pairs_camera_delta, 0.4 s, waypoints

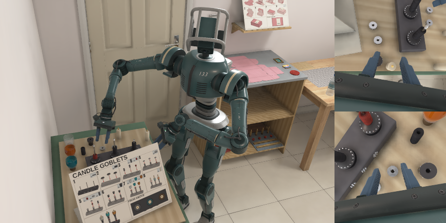R -366 162 1865, -19 98 11, -95 -21 25, 46. L -57 183 1740, -63 68 37, -14 -57 81, 45. Base. Camera 2115, 3 -83 -56

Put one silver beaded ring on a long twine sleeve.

R: position x=-2 y=+40 z=+26 rotation rx=+0.0 ry=-0.4 rz=-0.3 | L: position x=+0 y=+0 z=+0 | base forward=+0 left=+0 turn_left=+0.0
